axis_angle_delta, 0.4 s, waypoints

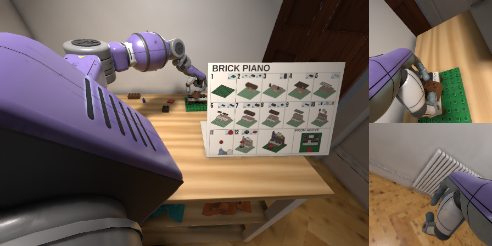R 454 -490 327, 0 0 -100, 76 -65 0, 7, tips 17 31 107, 18 63 108, 6 44 74, -10 40 66. L 524 568 73, -1 0 -100, -99 14 1, 16, tips 17 -25 107, 18 -68 108, 6 -45 63, -11 -43 56. Base. Head 60 40. Camera 171 74 394, 38 66 -64, 87 -50 0

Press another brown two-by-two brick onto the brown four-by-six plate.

right position: 0.0 0.0 0.0; gripper: 0.6; thumb: 0.0 0.1 0.0; index: 0.0 0.0 0.0; middle: 0.0 0.0 0.0; ring: 0.0 0.0 0.0
left position: 0.3 4.9 0.2; rotation: 0.01 -0.01 1.00 24.6; gripper: 0.1; thumb: 0.0 -0.6 -0.2; index: 0.0 0.6 -0.2; middle: 0.0 0.0 0.0; ring: 0.0 0.0 0.0
base: 0.0 0.0 0.0
